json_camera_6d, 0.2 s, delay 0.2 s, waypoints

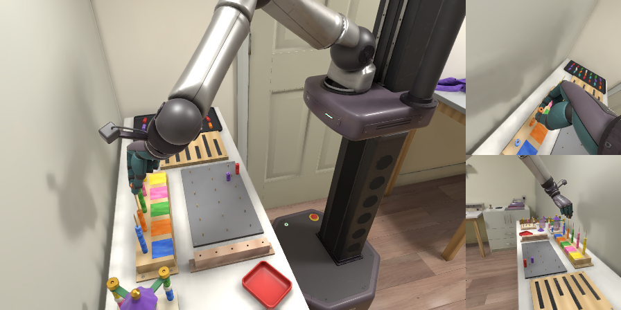R -216 66 657, -28 86 42, -50 -50 71, 2, tips 16 34 125, 16 58 125, 7 44 67, -10 42 60, -21 41 54. Base. Camera 611, -1 -81 -59
{"arm": {"position": [-0.216, 0.066, 0.657], "rotation": [-0.821, 0.011, -0.571, -0.498, -0.505, 0.705], "gripper": 0.002, "thumb": [0.016, 0.034, 0.125], "index": [0.016, 0.058, 0.125], "middle": [0.007, 0.044, 0.067], "ring": [-0.010, 0.042, 0.060], "little": [-0.021, 0.041, 0.054]}, "base": [0.000, 0.000, 0.000]}

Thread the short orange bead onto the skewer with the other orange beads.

{"arm": {"position": [-0.217, 0.076, 0.663], "rotation": [-0.818, 0.011, -0.575, -0.500, -0.506, 0.703], "gripper": 0.000, "thumb": [0.016, 0.040, 0.123], "index": [0.016, 0.053, 0.124], "middle": [0.007, 0.044, 0.068], "ring": [-0.010, 0.041, 0.060], "little": [-0.021, 0.041, 0.054]}, "base": [0.000, 0.000, 0.000]}
